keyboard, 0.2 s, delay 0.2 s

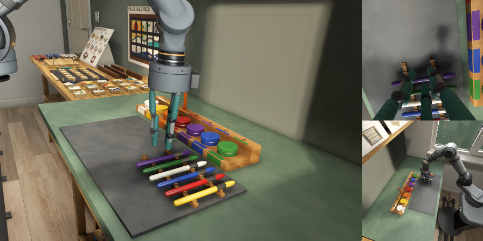R -29 296 655, -5 100 -2, 43 4 90, 30. Base. Camera 1158, 2 34 94, 100 -5 0

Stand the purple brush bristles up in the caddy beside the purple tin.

> a1 f1 s3
